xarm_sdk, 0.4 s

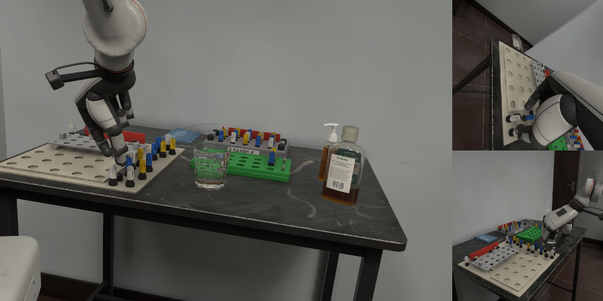R 543 -179 826, 15 -28 -95, 89 45 1, 21, tips 21 37 177, 22 96 178, 9 61 105, -14 57 94, -30 55 84. Base. Camera -288 -203 1078, 93 -24 -27, -22 -97 9
arm.set_servo_cartesian([543.1, -179.4, 826.1, 179.6, 18.2, 116.7])
arm.set_gripper_position(131)
arm.move_thumb(20.8, 36.6, 176.6)
arm.move_index(21.5, 96.4, 178.0)
arm.move_middle(8.8, 61.5, 105.2)
arm.move_ring(-14.1, 57.5, 93.6)
arm.move_little(-30.2, 55.2, 84.4)
base.move(0.0, 0.0, 0.0)

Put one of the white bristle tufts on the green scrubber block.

arm.set_servo_cartesian([541.6, -177.3, 821.3, 179.7, 17.7, 116.9])
arm.set_gripper_position(129)
arm.move_thumb(21.0, 37.1, 176.6)
arm.move_index(21.2, 96.1, 178.0)
arm.move_middle(8.7, 61.8, 105.1)
arm.move_ring(-14.2, 57.5, 93.5)
arm.move_little(-29.8, 55.1, 84.4)
